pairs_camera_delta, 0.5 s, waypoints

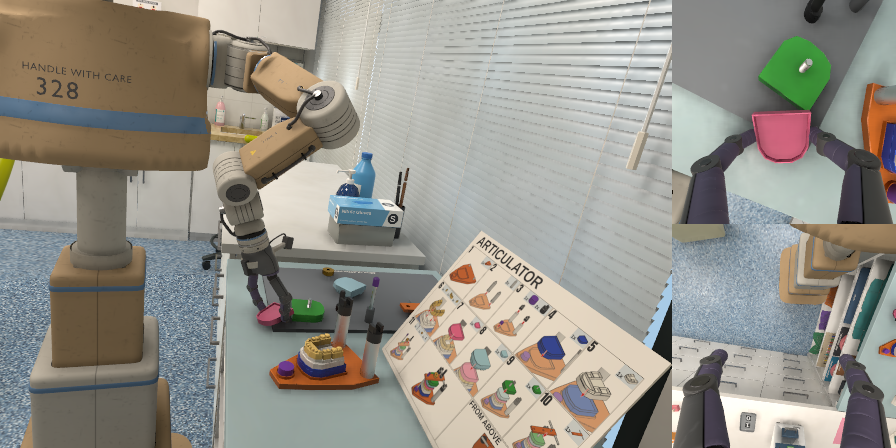R -560 -205 645, -15 94 30, 93 3 36, 126, tips 0 -74 146, 0 74 147. L -128 179 987, 20 91 35, 71 11 -70, 55, tips 0 34 146, 0 -37 146. Base. Camera 509, 15 -94 -30

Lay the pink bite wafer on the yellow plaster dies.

R: position x=+0 y=+0 z=+0 rotation rx=+0.0 ry=+0.0 rz=+0.1 | L: position x=+1 y=-9 z=-4 rotation rx=+1.1 ry=-0.9 rz=+3.4 grip=-15 thumb thumb_x=+0 thumb_y=-12 thumb_z=-2 index index_x=+0 index_y=+18 index_z=-3 | base forward=+0 left=+0 turn_left=+0.0
